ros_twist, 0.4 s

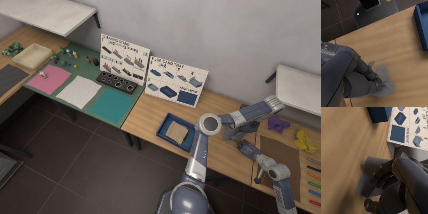R 503 -102 88, 58 -14 -81, 23 97 0, 31, tips 15 24 124, 21 70 125, 4 70 125, -12 70 122, -28 73 110. L 565 20 241, 50 20 -84, 82 20 54, 0, tips 14 -43 125, 20 -51 126, 4 -50 127, -13 -47 122, -28 -49 110. Base. Camera 61 334 1004, 48 15 -86, 37 -93 5

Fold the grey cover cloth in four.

right_twist: {linear: {x: -0.019, y: 0.001, z: 0.011}, angular: {x: -0.01, y: -0.14, z: 0.06}}
right_gripper: {position: 0.031}
right_thumb: {thumb_x: 0.000, thumb_y: 0.000, thumb_z: 0.000}
right_index: {index_x: 0.000, index_y: 0.000, index_z: 0.000}
right_middle: {middle_x: 0.000, middle_y: 0.000, middle_z: 0.000}
right_ring: {ring_x: 0.000, ring_y: 0.000, ring_z: 0.000}
right_little: {little_x: 0.000, little_y: 0.000, little_z: 0.000}
left_twist: {linear: {x: -0.002, y: 0.002, z: 0.005}, angular: {x: 0.00, y: 0.00, z: 0.37}}
left_gripper: {position: 0.000}
left_thumb: {thumb_x: 0.000, thumb_y: 0.000, thumb_z: 0.000}
left_index: {index_x: 0.000, index_y: 0.000, index_z: 0.000}
left_middle: {middle_x: 0.000, middle_y: 0.000, middle_z: 0.000}
left_ring: {ring_x: 0.000, ring_y: 0.000, ring_z: 0.000}
left_little: {little_x: 0.000, little_y: 0.000, little_z: 0.000}
cmd_vel: {linear: {x: 0.000, y: 0.000}, angular: {z: 0.000}}
